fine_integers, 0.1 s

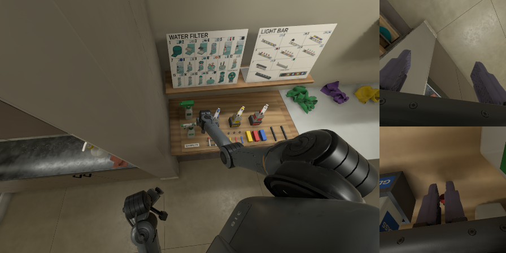R 436 -473 910, 12 -11 -99, 68 74 0, 12. L 310 91 1148, 0 0 -100, 0 100 0, 94. Base. Head -50 65. Camera 200 -47 1886, 28 -33 -90, -77 -64 0
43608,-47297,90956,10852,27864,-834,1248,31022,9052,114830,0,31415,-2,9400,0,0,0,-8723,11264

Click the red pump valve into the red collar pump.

43109,-47250,94517,8819,27146,-1420,48,30957,9070,114817,0,31416,0,9400,0,-1,0,-8720,11264
